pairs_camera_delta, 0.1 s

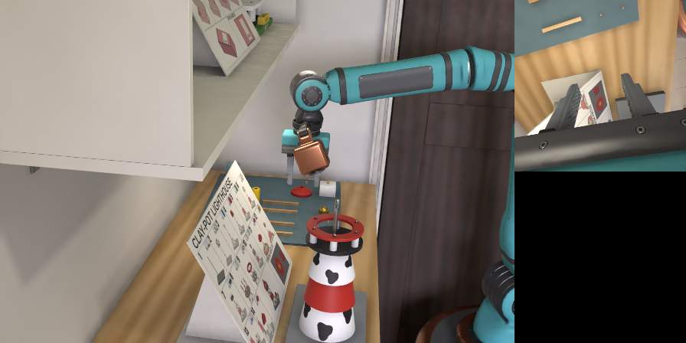R 114 21 1548, -3 93 37, 99 9 -13, 54. Camera 1557, 3 -93 -37

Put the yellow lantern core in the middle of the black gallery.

position x=-23 y=+3 z=+71 rotation rx=+0.4 ry=+0.0 rz=+0.1
